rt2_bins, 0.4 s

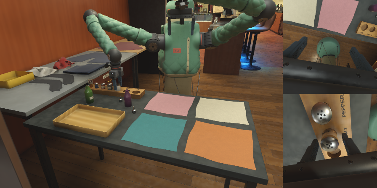R 585 -476 62, 0 0 -100, -96 29 0, 60. L 678 -79 403, 0 0 -100, -29 -96 0, 110. Base. Camera 1753 -198 525, -91 -9 -41, -8 100 -5

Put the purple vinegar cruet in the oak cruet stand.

0 128 128 140 128 128 128 116 128 128 128 128 128 128 0 128 128 128
